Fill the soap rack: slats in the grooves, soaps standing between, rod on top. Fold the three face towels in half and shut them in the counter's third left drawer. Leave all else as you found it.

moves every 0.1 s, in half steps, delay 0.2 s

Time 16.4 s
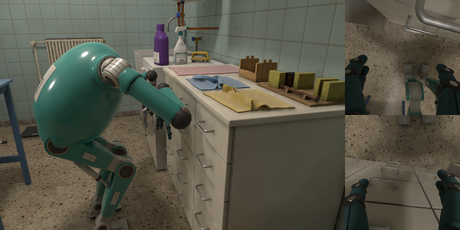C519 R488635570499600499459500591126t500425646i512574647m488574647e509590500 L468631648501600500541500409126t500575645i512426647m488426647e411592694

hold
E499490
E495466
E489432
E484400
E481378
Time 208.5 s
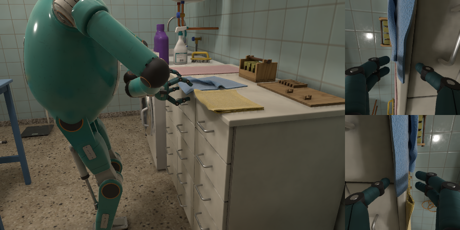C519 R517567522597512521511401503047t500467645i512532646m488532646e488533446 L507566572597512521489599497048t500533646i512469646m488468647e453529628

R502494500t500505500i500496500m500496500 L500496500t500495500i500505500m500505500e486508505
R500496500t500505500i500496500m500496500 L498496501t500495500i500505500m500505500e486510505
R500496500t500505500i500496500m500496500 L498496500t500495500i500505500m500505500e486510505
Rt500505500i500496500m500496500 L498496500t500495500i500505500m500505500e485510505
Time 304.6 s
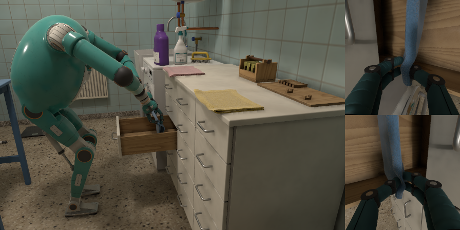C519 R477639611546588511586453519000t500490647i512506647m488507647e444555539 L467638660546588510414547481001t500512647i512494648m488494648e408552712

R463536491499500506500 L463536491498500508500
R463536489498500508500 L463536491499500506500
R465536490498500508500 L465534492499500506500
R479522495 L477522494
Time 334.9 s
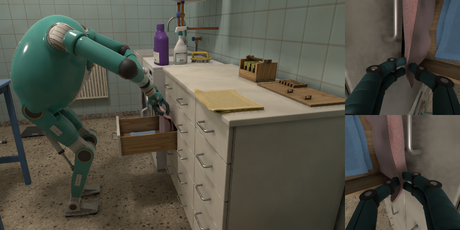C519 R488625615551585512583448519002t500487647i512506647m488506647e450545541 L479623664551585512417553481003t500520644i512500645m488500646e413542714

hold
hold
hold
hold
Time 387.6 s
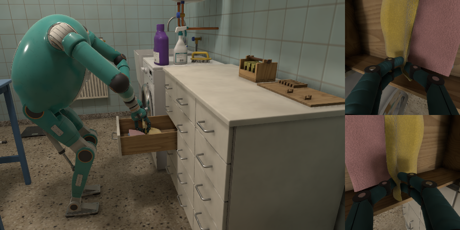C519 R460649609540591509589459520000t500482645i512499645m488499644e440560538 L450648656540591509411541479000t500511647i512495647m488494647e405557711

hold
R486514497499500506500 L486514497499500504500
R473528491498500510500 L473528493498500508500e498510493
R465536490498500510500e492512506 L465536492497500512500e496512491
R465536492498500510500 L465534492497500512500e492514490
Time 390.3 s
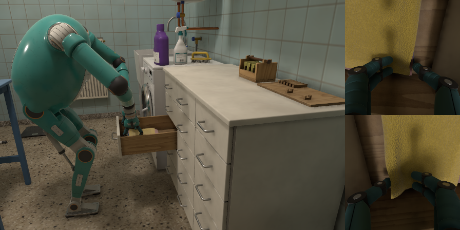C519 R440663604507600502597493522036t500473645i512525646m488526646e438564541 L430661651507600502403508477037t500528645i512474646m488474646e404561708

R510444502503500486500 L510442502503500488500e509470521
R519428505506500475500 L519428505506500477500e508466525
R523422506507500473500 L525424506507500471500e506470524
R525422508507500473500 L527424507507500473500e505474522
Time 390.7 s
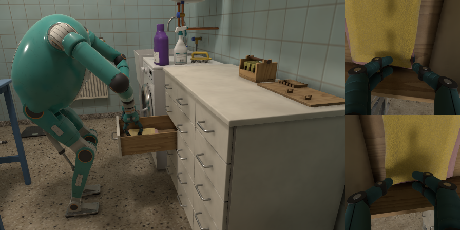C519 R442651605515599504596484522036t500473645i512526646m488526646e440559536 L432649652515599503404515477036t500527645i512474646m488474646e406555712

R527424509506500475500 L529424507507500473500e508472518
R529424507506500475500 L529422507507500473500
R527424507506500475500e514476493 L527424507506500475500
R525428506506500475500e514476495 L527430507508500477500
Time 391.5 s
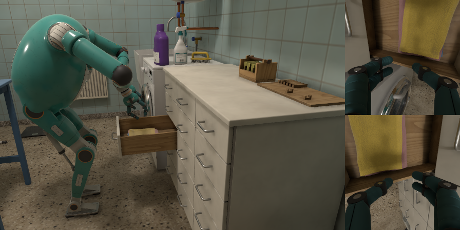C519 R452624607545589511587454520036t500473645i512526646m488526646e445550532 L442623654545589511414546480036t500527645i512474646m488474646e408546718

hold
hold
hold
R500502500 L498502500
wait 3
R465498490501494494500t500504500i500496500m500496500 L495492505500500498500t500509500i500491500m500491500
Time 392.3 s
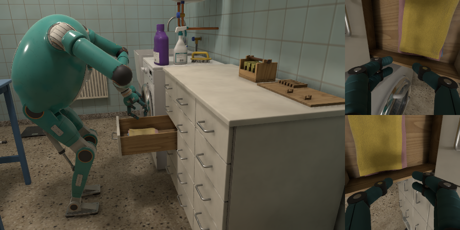C519 R452624607545589511587454520036t500473645i512526646m488526646e445551532 L442623654545589511414546480036t500527645i512474646m488474646e408546718

R429496481502488490500 L489482510501502496500t500517500i500483500m500483500
R412496474502486490500t500504500i500496500m500496500e476524482 L485478513t500524500i500476500m500475500
R415496475502486490500t500504500i500496500m500496500e477524484 L485478513501502496500t500524500i500472500m500472500
R417496476505486489500t500504500i500496500m500496500e475528486 L487478513t500528500i500476500m500476500
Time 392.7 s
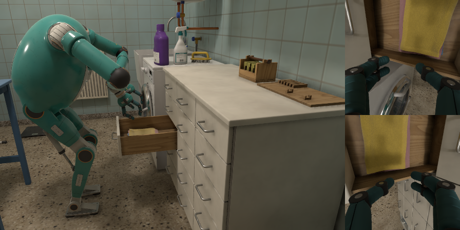C519 R443624605548587514583450524030t500476645i512523646m488523646e443553530 L440621656546588511414548481057t500538646i512464647m488464647e408545719

R416500473505484489500t500504500i500496500m500496500e469534484 L487478513501502496500t500524501i500475500m500475500
R416516473506480485500t500504500i500496500m500496500e461538482 L488476514t500515501
R416534473509476482500t500504500i500496500m500496500e452540478 L487480513501502496500t500507500i500489499
R416540473511474480500t500504500i500496500m500496500e448540477 L487480513t500505498
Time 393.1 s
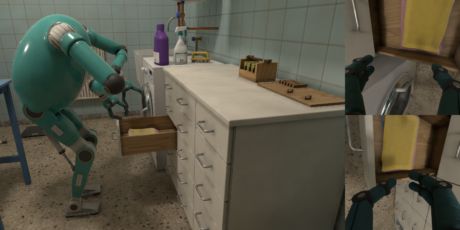C519 R425623599553582523575443532021t500480645i512519646m488519646e437559527 L437616658549587510415550482120t500569647i512432647m488432647e406543723

R420542474513474479500t500504500i500496500m500496500e451538482 L485478513501500496500t500503499i500499500
R444550484512482482500t500504500i500496500m500496500e458534494 L487478513501502496500
R468558494510490486500t500504500i500496500m500496500e464530504 L487478513501502496500
R483562502510494486500t500504500i500496500m500496500e465530510 L487478513
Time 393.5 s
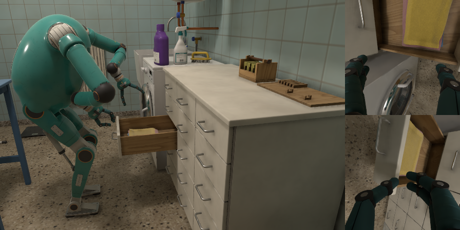C519 R407633594559570540558428539011t500486645i512514646m488514646e424569522 L434611662551585510417552483126t500575646i512426647m488426647e403539727

R487562501509496488500t500504500i500496500m500496500e466530512 L487480513501502496500
R494562501509498490500t500504500i500496500m500496500e470528513 L487480513
R504560501507500489500t500504500i500496500m500496500e473524516 L487480513501502496500
R510560502507500489500t500504500i500495500m500495500e473522518 L487478513
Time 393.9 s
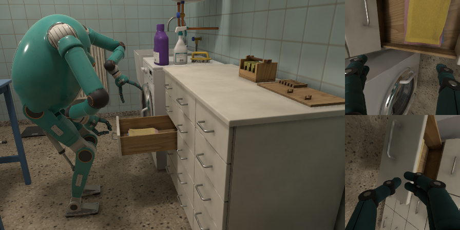C519 R404646595564561546550421535002t500490645i512510646m488510646e417576525 L431606665554584510418555485126t500575646i512426647m488426647e401537731

R508556502506500491500m500495500e473522518 L487480513501500496500
R504534501505500495500t500503499i500497499m500498499 L492488508
R502512500t500508496i500493497m500494497 L498496501
R502500500500500500500t500514493i500489495m500490495
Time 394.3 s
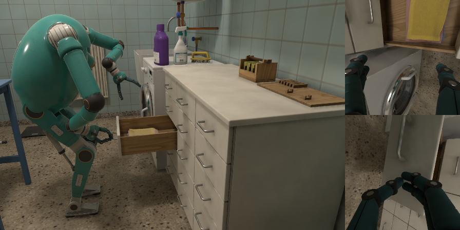C519 R405657595568554549544416532000t500494645i512506647m488505647e412580528 L429602667556582510419557485126t500575646i512426647m488426647e399535733

Rt500514493i500489495m500489495
Rt500507497i500494498m500494498
Rt500500501i500499500m500500501
R506500499i500501500
R516500504
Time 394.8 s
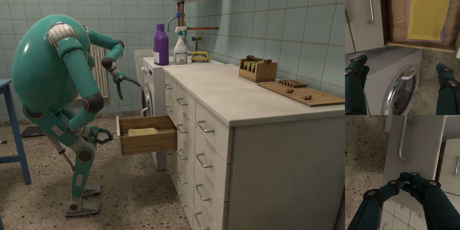C519 R406657595568554549544416531000t500497644i512504646m488504646e412580529 L429602667556582510419557485126t500575646i512426647m488426647e399535733

R521500505t500501499i500499499
R521500505500502500500t500502499m500498499
R521500505i500498500
R521500507500502498500
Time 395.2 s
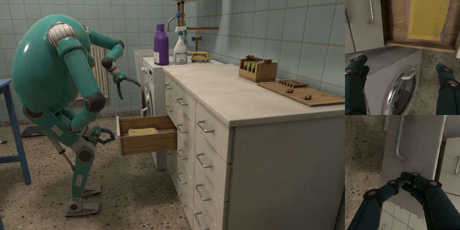C519 R409657596569554549544416531000t500496645i512505646m488505647e413579529 L429602667556582510419557485126t500575646i512426647m488426647e399535733

R525500506500502498500
R531500508i500498499e516494510
R545500511500504498500e522490511
R552502513e522490510
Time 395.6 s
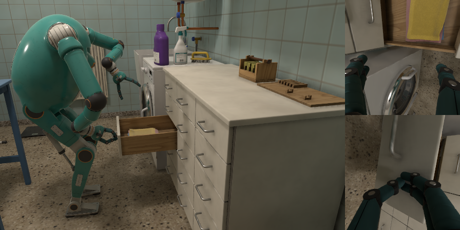C519 R413657597569554548544416530000t500496645i512504646m488502645e414579529 L428602667556582510419557485126t500575646i512426647m488426647e399535733

R560500515500504498500t500502499e525488508
R567500514m500501501e529486509
R572500515500504498500e530482511
R576500516t500502499e530482511
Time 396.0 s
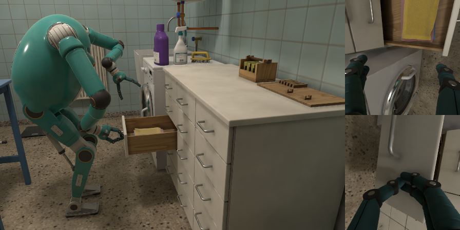C519 R423657600571553547544415529000t500495645i512504646m488502645e419577531 L428602667556582510419557485126t500575646i512426647m488426647e399535733

R578500517500502498500e530482511
R576500516500502498500t500502499e528484513
R578500517500504498500e527484515
R578500517m500502501e525484516
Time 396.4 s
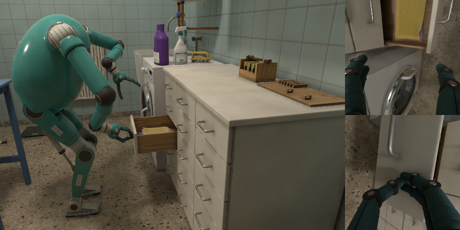C519 R439657603572552546544414528000t500495645i512504646m488502645e426573534 L428602667556582510419557485126t500575646i512426647m488426647e399535733

R579500515500504498500t500501499e523484516
R579500515e522486518
R577500514500504498500e522486518
R578498517m500503501
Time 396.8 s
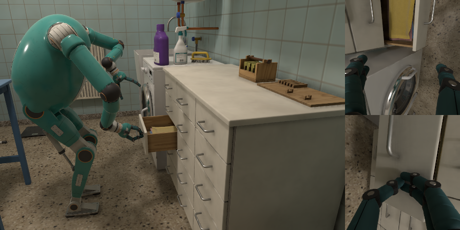C519 R452657606574551544544414526000t500495645i512504646m488502645e429571536 L429602667556582510419557485126t500575646i512426647m488426647e399534733

R578498517500504498500
R578498517
R574498516500504498500e517488525
R573498514e516488529
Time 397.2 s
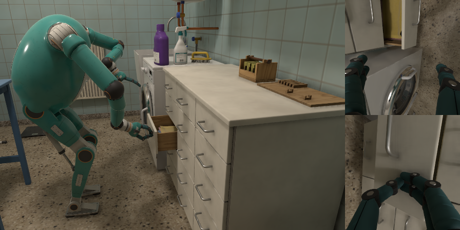C519 R468657610575550543544414525000t500494645i512504646m488501644e434568541 L429602667556582510419557485126t500575646i512426647m488426647e399535733

R569498513e512490526
R565498512500504498500t500501499e509494523
R557498512e507498522
R551498510500504498500e505498522
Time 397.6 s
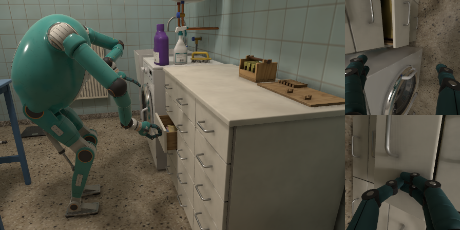C519 R480657613576550542544413524000t500494645i512504646m488501644e436567545 L429602667556582510419557485126t500575646i512426647m488426647e399534733

R542496506
R534498504499504498500i500499500m500504502
R524498502
Rm500505502
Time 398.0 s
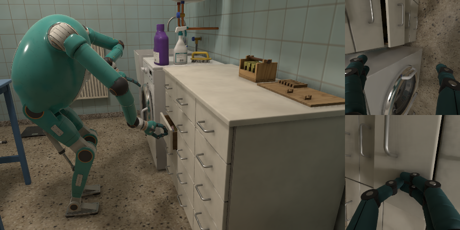C519 R488657615577549541544413523000t500494644i512503646m488501644e437567549 L429602667556582510419557485126t500575646i512426647m488426647e399535733

hold
hold
R516498500
R524498502
R528498503t500501500
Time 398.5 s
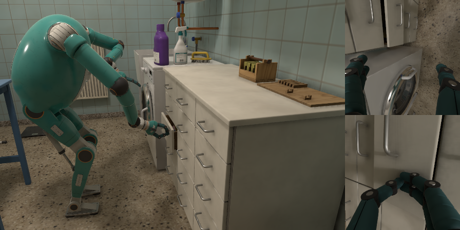C519 R490658615577549540544413523000t500494644i512503646m488501644e436567551 L429602667556582510419557485126t500575646i512426647m488426647e399535733

R528498503
R526496502t500501499
R522496501m500505502
R522498503
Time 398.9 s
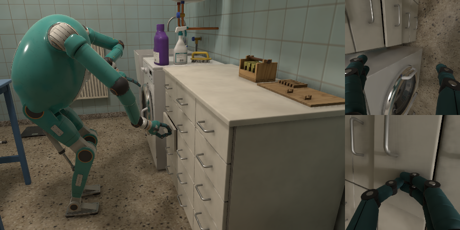C519 R494658616577549540544413523000t500494645i512503646m488501644e437567552 L429602667556582510419557485126t500575646i512426647m488426647e399535733

R522498503
R520498503t500501500
R516498502
R514498501
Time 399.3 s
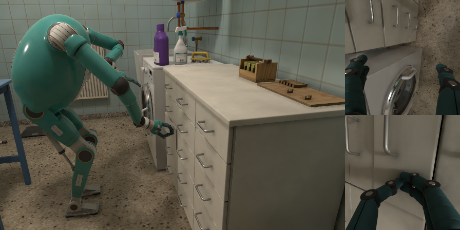C519 R497658617577549540544413522000t500493644i512503646m488501644e436567554 L429602667556582510419557485126t500575646i512426647m488426647e399535733

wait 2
R508498500t500500499
hold
Rm500505502
R502496499t500500501m500506503
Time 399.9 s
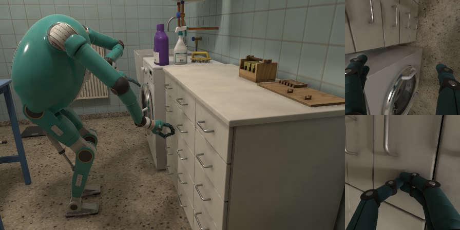C519 R498658617578549540544413523000t500493644i512503646m488501644e436567555 L429602667556582510419557485126t500575646i512426647m488426647e399535733

R477496492t500487504i500516505m500521507e506494485
R447492483500500500500t500457508i500538507m500551509e506492466
R423482471498504508500t500437502i500560503m500560504e513480446
R415468461495508513500t500443497m500548499e519470437
R413460458492510517500t500466494i500539494m500534493e518466441
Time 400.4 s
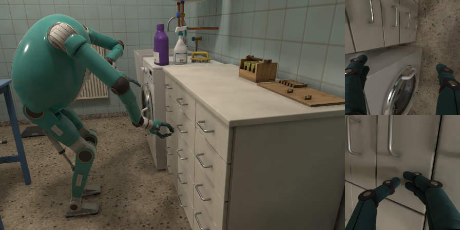C519 R490656615577550539544413522041t500470651i512524652m488531653e438565548 L429602667556582510419557485126t500575646i512426647m488426647e399534733

R416458457492512517500t500485495i500521494e513470446
R428454458492510515500m500509496e512468451
R440452459494508515500t500498499e511466453
R446448458495508513500t500500499e511464455
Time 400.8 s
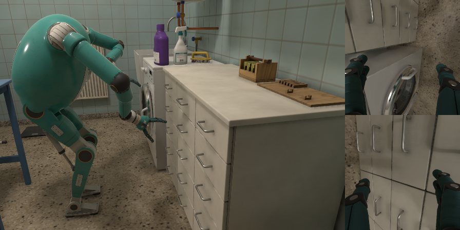C519 R474649607574559532555419523126t500425646i512569649m488572649e441559539 L429602667556582510419557485126t500575646i512426647m488426647e399534733

R446448458495508513500t500501500e508466459
R448448459495508513500e506466460
R448446459495510513500m500499500e503468462
R448448459495510513500e501470463
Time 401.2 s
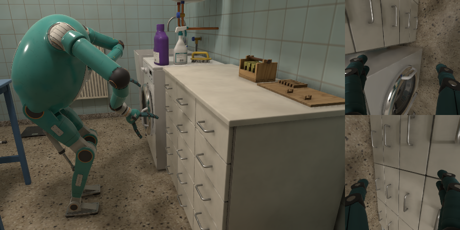C519 R461638598569568525564427523126t500424645i512574647m488575647e443552529 L429602667556582510419557485126t500575646i512426647m488426647e399535733

R452452462495508513500e500472467
R471470476e501482480
R490490491
hold
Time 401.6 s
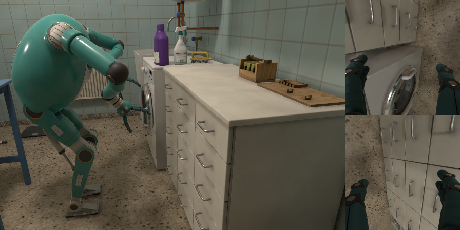C519 R450627589563576518573435521126t500424645i512574647m488574647e443545521 L429602667556582510419557485126t500575646i512426647m488426647e399534733

hold
E499498
E495483
E487454
E477420
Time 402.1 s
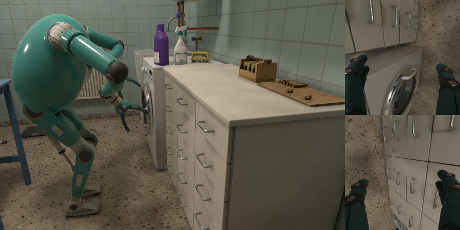C519 R449626588562576517573435521126t500424645i512574647m488573647e443545520 L429602667556582510419557485126t500575646i512426647m488426647e399535733

R500500502500500502500 E468390
E462373
E462372
E466387
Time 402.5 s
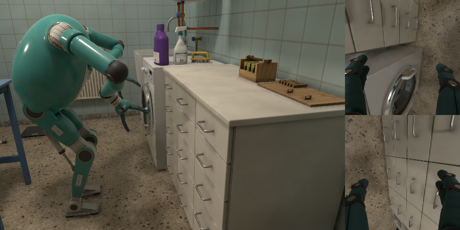C519 R449626588562576517574436521126t500424645i512574647m488573647e443545520 L429602667556582510419557485126t500575646i512426647m488426647e399535733

E475416
hold
hold
hold
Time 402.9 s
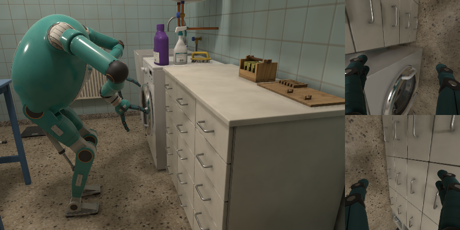C519 R449626588562577517574436521126t500424645i512574647m488573647e443545520 L429602667556582510419557485126t500575646i512426647m488426647e399535733

hold
hold
hold
hold
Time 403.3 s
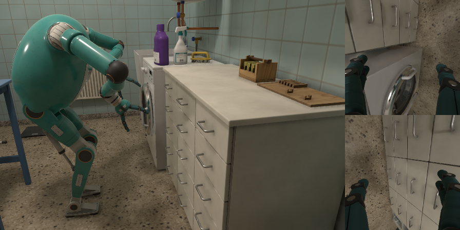C519 R449626588562577517574436521126t500424645i512574647m488573647e443545520 L429602667556582510419557485126t500575646i512426647m488426647e399535733

hold
hold
hold
hold
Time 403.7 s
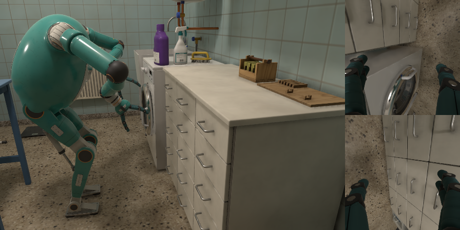C519 R449626588562577517574436521126t500424645i512574647m488573647e443545520 L429602667556582510419557485126t500575646i512426647m488426647e399535733

hold
hold
hold
hold
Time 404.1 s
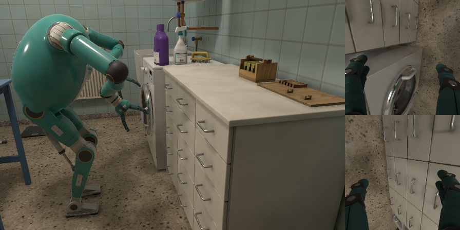C519 R449626588562577517574436521126t500424645i512574647m488573647e443545520 L429602667556582510419557485126t500575646i512426647m488426647e399535733

done
